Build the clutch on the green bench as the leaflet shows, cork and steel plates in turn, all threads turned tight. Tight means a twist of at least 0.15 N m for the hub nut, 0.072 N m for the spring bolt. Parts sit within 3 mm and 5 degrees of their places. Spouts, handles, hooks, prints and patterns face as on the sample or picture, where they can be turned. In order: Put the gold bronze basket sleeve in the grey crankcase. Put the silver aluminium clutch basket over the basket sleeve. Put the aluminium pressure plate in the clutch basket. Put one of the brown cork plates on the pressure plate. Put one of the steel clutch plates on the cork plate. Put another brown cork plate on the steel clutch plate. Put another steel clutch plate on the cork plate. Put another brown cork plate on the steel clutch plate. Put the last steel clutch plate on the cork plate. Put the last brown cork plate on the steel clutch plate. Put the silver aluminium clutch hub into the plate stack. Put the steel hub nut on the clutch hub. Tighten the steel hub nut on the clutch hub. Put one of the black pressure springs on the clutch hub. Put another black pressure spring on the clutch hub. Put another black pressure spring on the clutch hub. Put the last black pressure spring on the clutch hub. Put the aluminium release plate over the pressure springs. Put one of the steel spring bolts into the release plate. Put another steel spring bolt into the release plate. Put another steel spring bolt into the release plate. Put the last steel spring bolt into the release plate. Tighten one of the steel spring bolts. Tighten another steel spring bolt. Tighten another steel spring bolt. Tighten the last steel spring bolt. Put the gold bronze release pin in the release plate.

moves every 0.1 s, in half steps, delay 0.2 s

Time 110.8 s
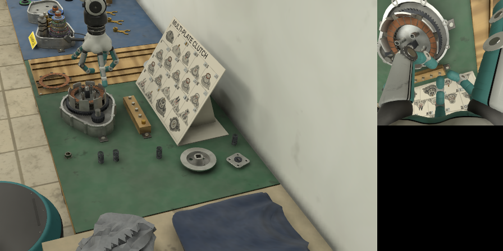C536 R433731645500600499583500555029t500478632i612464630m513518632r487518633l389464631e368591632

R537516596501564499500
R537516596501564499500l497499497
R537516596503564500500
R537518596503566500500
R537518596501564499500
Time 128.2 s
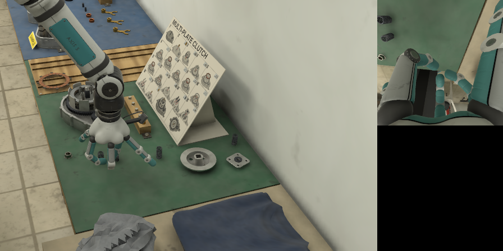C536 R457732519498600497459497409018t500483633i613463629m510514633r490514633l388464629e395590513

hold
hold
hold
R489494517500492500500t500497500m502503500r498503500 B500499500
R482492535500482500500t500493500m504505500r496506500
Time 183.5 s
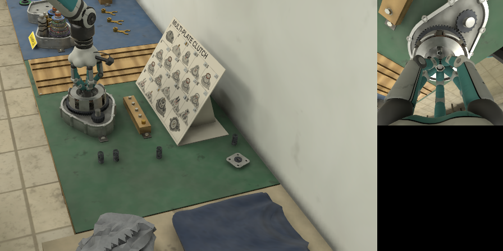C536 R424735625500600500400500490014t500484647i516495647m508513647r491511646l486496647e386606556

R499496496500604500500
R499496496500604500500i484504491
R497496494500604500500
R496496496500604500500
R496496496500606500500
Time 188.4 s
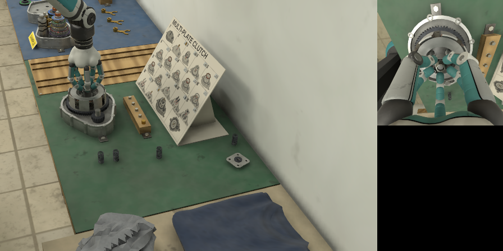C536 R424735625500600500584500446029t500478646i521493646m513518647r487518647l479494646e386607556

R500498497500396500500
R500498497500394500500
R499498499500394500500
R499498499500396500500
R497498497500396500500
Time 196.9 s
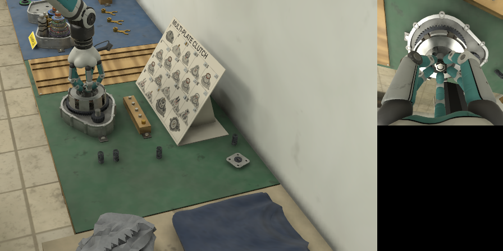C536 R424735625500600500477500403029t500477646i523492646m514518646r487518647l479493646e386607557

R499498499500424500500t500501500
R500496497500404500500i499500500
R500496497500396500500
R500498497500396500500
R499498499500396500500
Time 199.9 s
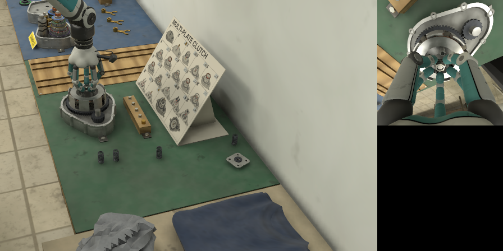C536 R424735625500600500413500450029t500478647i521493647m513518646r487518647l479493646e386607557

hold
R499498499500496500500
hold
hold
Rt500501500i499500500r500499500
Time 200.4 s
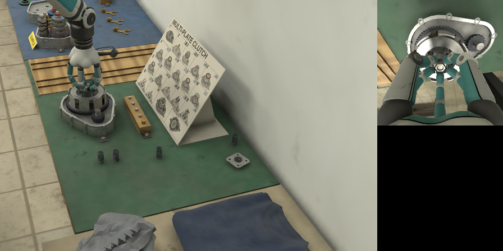C536 R424736625500600500431500428029t500478647i521493647m513518646r487518647l479493646e386607557

R499496496t500504500i496501500m498497501r503496500l503501501
Rt500505500i495502500l504501501
Rt500505500i495502500m497496500r503496500l505501500
Rt500501500i495502500m497495500r503495500l506502500
Ri499500500m497495500r503495500l506502500
Rm497495499r503495499l505502499
Rt500502499i497501499m499498499r501498499l502501499
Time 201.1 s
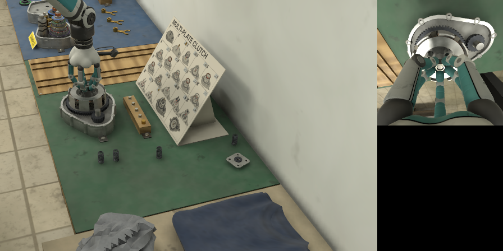C536 R424735625500600500431500428019t500482647i517495647m510515647r490514647l483495647e386607556

Rt500506497i490503495m496495496r504495496l507502495
Rt500510495i486505492m493491493r507491493l512504493
Ri486504493
R499498499501518501500
R499496499501542501500t500508496l511503494
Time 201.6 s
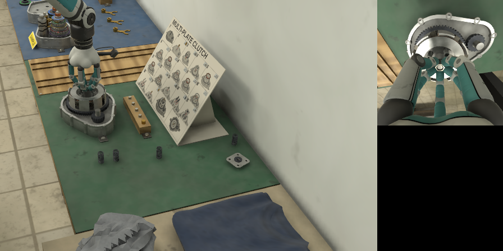C536 R424735625500600500431500428015t500482646i516496647m509512646r492511646l486496647e386607557

R500496497500570500500i487503493
R500498497500592500500
R500498497500602500500t500509495i486503492m493490493r507490493l513502493
R499498496500604500500t500510495i485503492m492489493r508489493l514503492
R499498496500604500500t500511494i483504491m491488492r509487491l516503491
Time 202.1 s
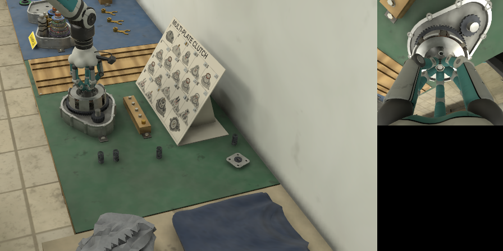C536 R424736625500600500403500477015t500483646i516496647m509512646r492511646l486496647e386607557

R499496496500604500500
R499496496500604500500
R499498496500606500500
R499498496500606500500
R499498496500604500500
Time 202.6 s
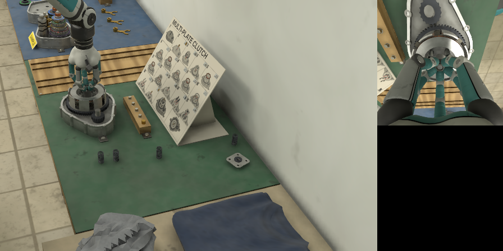C536 R424736625500600500426500567014t500483646i515496647m508512646r492511646l486496647e386607557

R497498494500604500500
R497498494500606500500
R496498496500606500500
R496498496500604500500
R496498496500604500500
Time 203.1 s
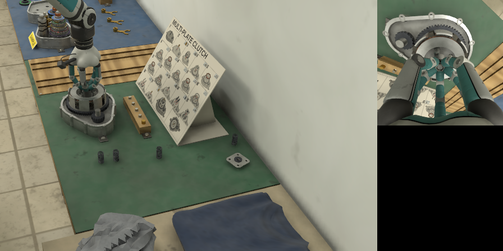C536 R424736625500600500514500599014t500483646i515496647m508512646r492511646l486496647e386607557

R496498496501604501500i483502491m492487492l516502491
R496498496501604501500
R496498496500606500500
R496498496500606500500
R494498497500604500500
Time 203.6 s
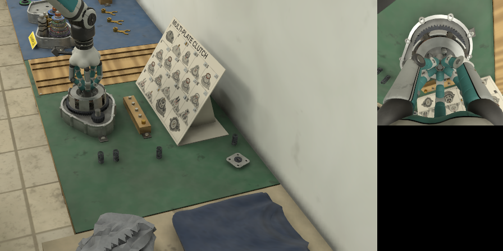C536 R424736625500600500589500545014t500483646i515496647m508512647r492511646l486496647e386607556

R494498497501604501500
R496498499501604501500
R496498499500604500500
R496498499500606500500
R496498499500606500500
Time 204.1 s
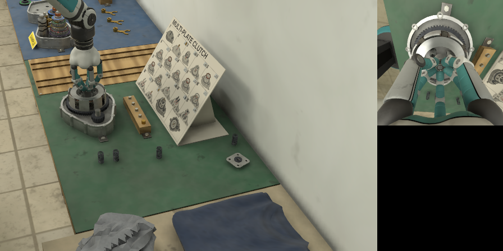C536 R424736625500600500588500452014t500483646i516496647m508512647r492511646l486496647e386607556

R496498499501604501500
R497498500501604501500
R497498500500596500500
R497498500500580500500
R497498500500556500500i482502490r508488492
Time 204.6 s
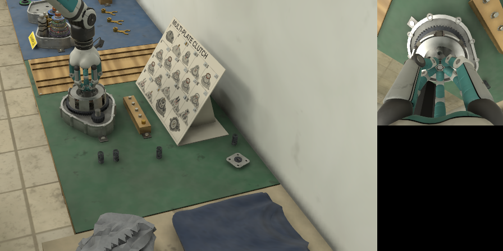C536 R424736625500600500519500402014t500483646i516496647m509512647r492511646l486496647e386607557

R499496499500526500500
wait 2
Rt500508496i485502492m493490493r506490494l513502493
Rt500503499i494501498m497496498r503496498l505501498
Rt500499500i501500500m500501500r500501500l499500500
R499498499
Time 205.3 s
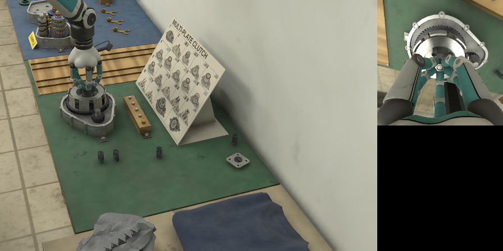C536 R424736625500600500478500403015t500482647i516496648m509512647r492511647l485495647e386607557

Rt500499499m500500499r500500499
Ri500499499m501500499r499500499l499499499
Rt500497500i502499500m502502500r498502500l498499500
Rt500495500i505497499m504505499r496505499l494497499
Ri505497499m504505500r496506500l495498500
Rt500499500i503498499m502503500r497504500
R499498499501498499500i501499500
R499498499501478499500
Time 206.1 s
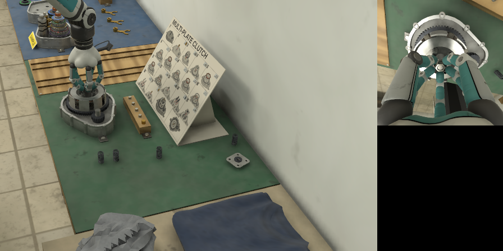C536 R424736625500600500478500403027t500477646i521494647m512517646r488516646l480494646e386607557

R499496496500452500500i499500500
R499496496500426500500
R500498497500408500500
R499498499500398500500
R499498499500396500500
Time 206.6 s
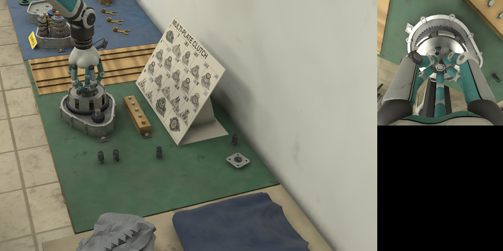C536 R424736625500600500510500401029t500478646i522493646m513518647r487518646l479493646e386607556

R499498499500396500500
R500498497500396500500
R500498497500394500500
R499498496500394500500
R499498496500396500500
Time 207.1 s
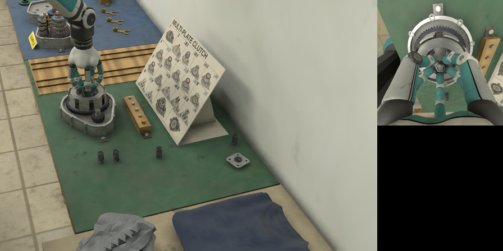C536 R424736625500600500587500451029t500478646i521493646m513518647r487518646l479493646e386607557

R499498499500396500500
R499498499500396500500
R499498499500396500500
R500496497500396500500
R500496497500396500500
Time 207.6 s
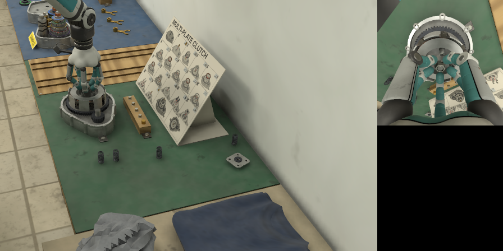C536 R424736625500600500590500544029t500478646i521493646m513518647r487518646l479493646e386607557

R500498497500394500500
R497498497500394500500
R497498497500396500500
R499498499500396500500
R500498497500396500500
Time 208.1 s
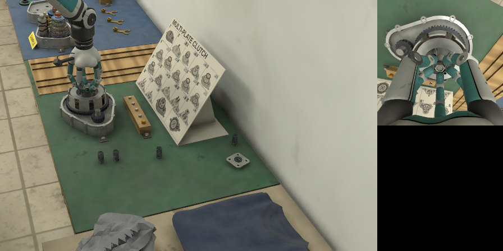C536 R424736625500600500514500599029t500478646i521493646m513518647r487518646l479493646e386607557

R500498497501396499500
R499498496501396499500
R497496497499394499500
R499496499499394499500
R499498499500396500500
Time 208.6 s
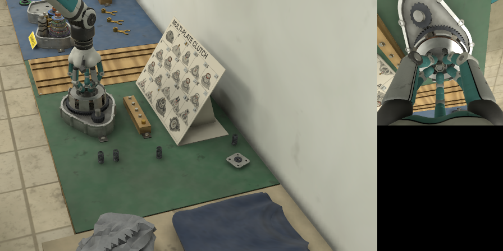C536 R424736625500600500427500568029t500478646i521493646m513518647r487518646l479493646e386607556

R500498497500396500500
R500498497500396500500
R500498497500396500500
R497498497500406500500
R497498497500424500500
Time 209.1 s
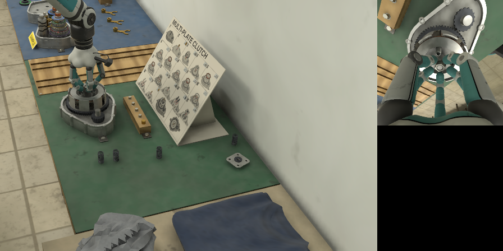C536 R424736625500600500402500478029t500478646i521493646m513518647r487518646l479493646e386607557

R499498499500452500500
R500498497500480500500
hold
hold
hold
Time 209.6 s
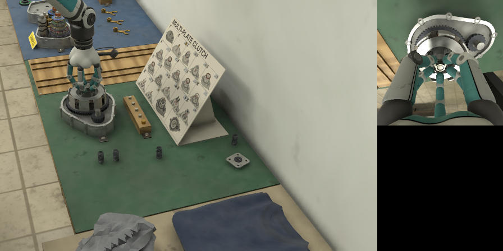C536 R424736625500600500430500429029t500478646i521493646m513518647r487518646l479493646e386607557

Rt500503500i497501500m498497500r502497500l503501500
Rt500504500i496502500m497496500r503496500l504502500
Rt500504500m497496500l504502500
Rt500504500i496502500m497496500r503496500l505502500
Rt500504500i495501500m497496500r503496500l505501500
Rt500504500m497495500r503496500l505501500
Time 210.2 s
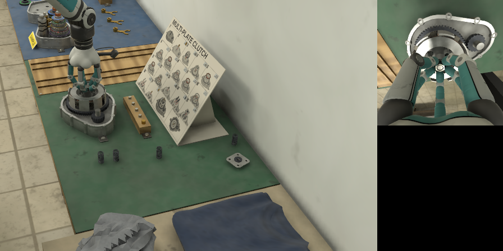C536 R424736625500600500430500428021t500481646i518494646m511515647r489515646l482495647e386607557

Rt500501500i498500499m498497499r501498499l503501499
Rt500506496i491503494m493491493r506492494l510503494
Rt500511493i484505490m489486488r510486489l517506489
Rt500514492i481506488m487483487r512484488l520507487
R499496499503514500500m488484488l518507488
R499496499503538500500t500512493m487485488
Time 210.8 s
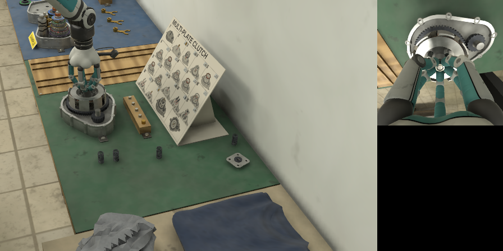C536 R424736625500600499430500429015t500484646i515495646m510512647r491512646l485495647e386607557

R499496499500566500500i483506489
R499496499500588500500
R499496496500600500500
R499496496500606500500
R499496496500606500500
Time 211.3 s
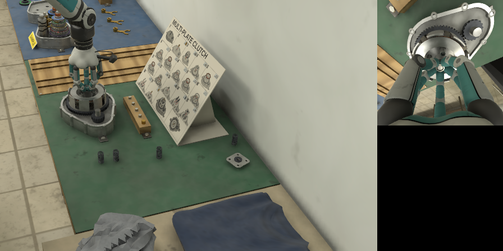C536 R424736625500600500406500466015t500484646i515495646m510511646r491512646l486495646e386607557

R499496496500606500500i483507489m486486488
R499496496500606500500
R499496496500606500500
R497496497500606500500
R497496497500606500500
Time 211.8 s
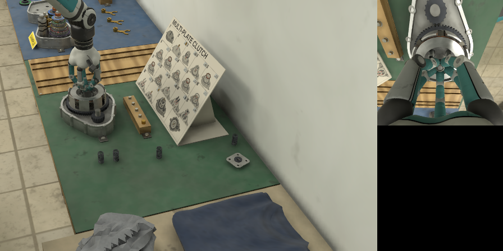C536 R424736625500600500419500559015t500485646i515495646m510512646r491512646l485495646e386607557

R497496497500606500500m485487488
R496496496500606500500
R496496496500606500500l519504488
R497496497500606500500i484508490m484487488r512485488
R497496497501606501500
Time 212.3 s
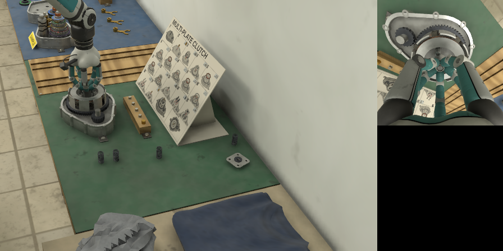C536 R424736625500600500503500600015t500485646i514494646m510512646r491512646l485497646e386607557

R497496497501606501500
R497496497500606500500i485510489r511484488l519502488
R497496497500606500500
R497496497500606500500i485511489m483487487r509483488l519500488
R497496497500608500500
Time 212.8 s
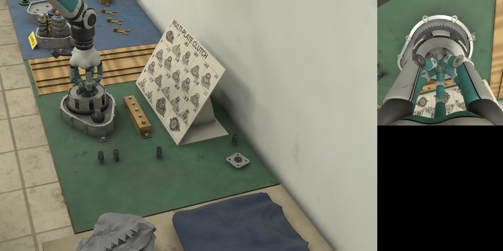C536 R424736625500600500585500553015t500485645i514494646m511512647r492513646l485498646e386607557

R497496497500608500500
R497496497500606500500i485512489m482487487l519499489
R497496500500606500500i485514489m484485487l518499490
R499496499501608499500
R499496499501608499500i485515489m487483487r507483489l517498491
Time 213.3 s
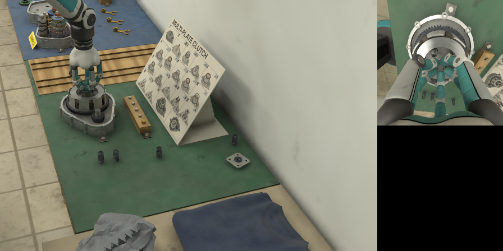C536 R424736625500600500592500460014t500485645i515493646m508514646r493512645l487497645e386607557

R499496499501606501500
R499496499501594501500i485517488m488483487l516498491
R500496497500576500500
R500496497500550500500i485519488r506483490
R500496497500524500500
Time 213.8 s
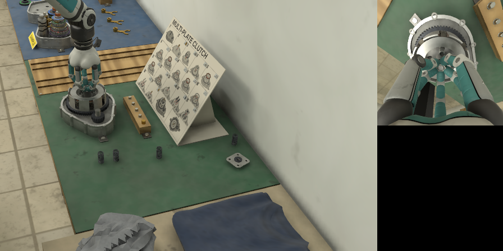C536 R424736625500600500521500402014t500485645i515492646m508514646r493512645l487497645e386607557

Rm488483487
hold
Rt500510494i483515487m490482487r507485490l514500492
Rt500505498i491506495m495491495r503492496l507499497
Rt500501500i500496501m500501500r500501500l500501500
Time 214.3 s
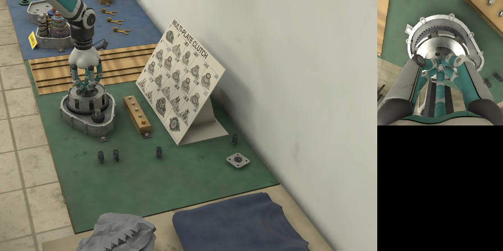C536 R424736625500600500499500400014t500485645i517494647m508514646r493512645l487497645e386607557

Rt500500499l499501500
Rt500500499i501496500m500502500r499502500
Rt500500499i501496500m500501500l500500499
Rt500499500i501496500m501502500r499501500l499499500
Rt500497500i503495500m502503500r498503500l497498500
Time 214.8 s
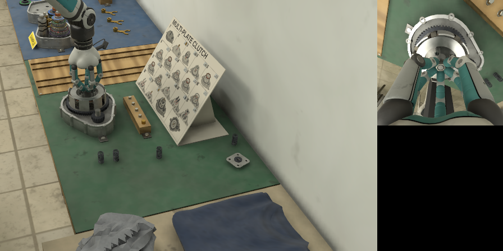C536 R424736625500600500499500400017t500483646i519499647m509515647r492513646l485497646e386607557

Ri502496500l497498500
hold
Rt500499500m502501500r498502500l497499500
R499498499500484500500t500499501m502501500r498502501l497499501
R499498499500462500500t500498501m502500500r498502501l497499501
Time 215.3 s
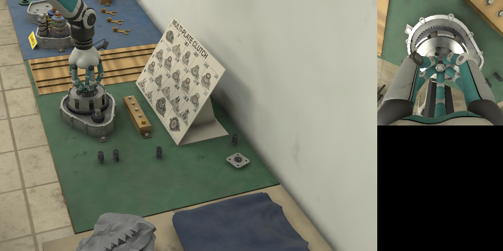C536 R424736625500600500499500400024t500480646i521493647m510518646r490516646l482495645e386607557

R500498497500448500500r498501501l498499501
R499498496500442500500m501500500
R499498496500456500500i500501500
hold
hold
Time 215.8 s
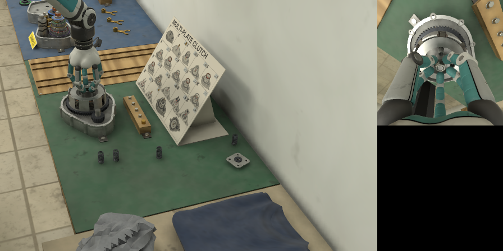C536 R424736625500600500533500405028t500478647i521493647m512518646r487518647l479494646e386607557

hold
R499496499
R500496500503500500500
hold
hold
hold
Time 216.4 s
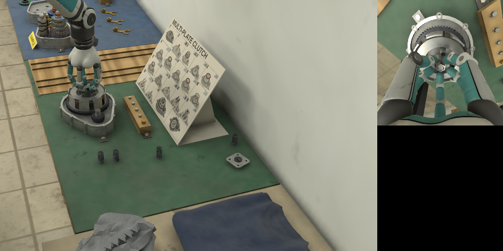C536 R424736625500600500541500409028t500478647i521493647m513518646r487518647l479494646e386607557

Rt500504500i496501500m498497500r502497500l503501500
Rt500505500i495501500m498496500r503496500l505501500
Rt500505500i495502500m498496500r503496500
Rt500505500i494502500m497496500r503495500l505501500
Rt500505500i494502500m497496500r500499500l505502500
Rt500505500i494502499m500499500r500500499l505502500
